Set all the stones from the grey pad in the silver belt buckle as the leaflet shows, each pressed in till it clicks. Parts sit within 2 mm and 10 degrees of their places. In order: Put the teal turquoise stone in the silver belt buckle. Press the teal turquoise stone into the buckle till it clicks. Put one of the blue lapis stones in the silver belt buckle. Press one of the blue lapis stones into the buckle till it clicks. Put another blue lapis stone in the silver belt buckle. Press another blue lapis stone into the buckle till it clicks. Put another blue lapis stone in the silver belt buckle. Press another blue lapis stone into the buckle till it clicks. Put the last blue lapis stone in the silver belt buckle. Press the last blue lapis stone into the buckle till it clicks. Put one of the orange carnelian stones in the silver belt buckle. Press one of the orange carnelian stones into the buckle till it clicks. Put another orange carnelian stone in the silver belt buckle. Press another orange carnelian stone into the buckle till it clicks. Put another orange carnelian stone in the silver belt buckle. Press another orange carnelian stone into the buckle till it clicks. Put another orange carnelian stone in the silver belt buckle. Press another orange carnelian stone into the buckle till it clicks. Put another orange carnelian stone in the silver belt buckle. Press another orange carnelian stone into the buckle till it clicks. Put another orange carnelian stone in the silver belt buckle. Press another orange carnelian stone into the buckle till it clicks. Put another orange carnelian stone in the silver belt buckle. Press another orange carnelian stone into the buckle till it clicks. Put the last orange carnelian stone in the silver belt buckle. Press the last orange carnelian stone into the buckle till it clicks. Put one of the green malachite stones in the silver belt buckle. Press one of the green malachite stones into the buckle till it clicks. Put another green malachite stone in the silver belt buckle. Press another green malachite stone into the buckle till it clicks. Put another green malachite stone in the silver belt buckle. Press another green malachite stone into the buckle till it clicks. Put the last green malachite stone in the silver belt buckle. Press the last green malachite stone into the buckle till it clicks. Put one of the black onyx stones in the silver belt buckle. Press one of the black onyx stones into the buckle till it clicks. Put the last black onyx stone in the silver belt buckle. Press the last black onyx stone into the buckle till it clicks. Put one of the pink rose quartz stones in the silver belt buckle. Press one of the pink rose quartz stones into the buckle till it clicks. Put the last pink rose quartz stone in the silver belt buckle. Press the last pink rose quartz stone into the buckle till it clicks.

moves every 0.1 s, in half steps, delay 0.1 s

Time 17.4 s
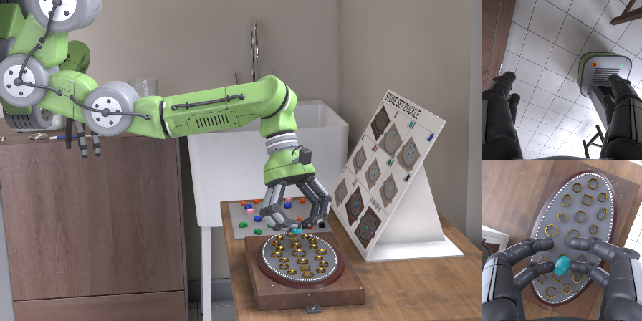C513 R521619594521591464413500450018t518483630i518517631m482518631r482482631e432563628 L384616791500600500547500412126t518574647i518426647m482426647r482574647e368576720

R501510454498472499500
R499510473500482500500r500504498
hold
R500500497m500495498
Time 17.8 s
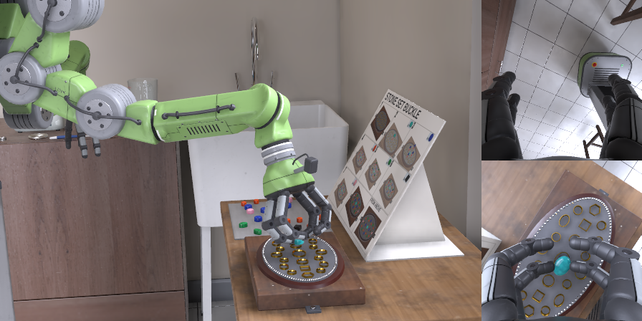C513 R521620588526591467421500438018t518483630i518517631m482518631r482482630e430564627 L384616791500600500547500412126t518574647i518426647m482426647r482574647e368576720

R500500500498500499500r500505499
hold
hold
R497498500
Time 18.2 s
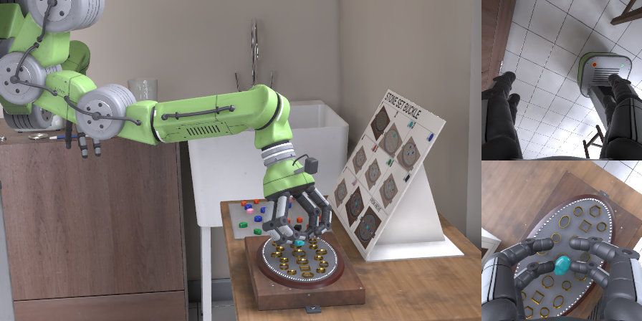C513 R521620588526591466421500438018t518483630i518517631m482518631r482482631e430564627 L384616791500600500547500412126t518574647i518426647m482426647r482574647e368576720

Rr500505498
R497508500
R499522502m500494499
R500528503
R499522502m500494498r500505497
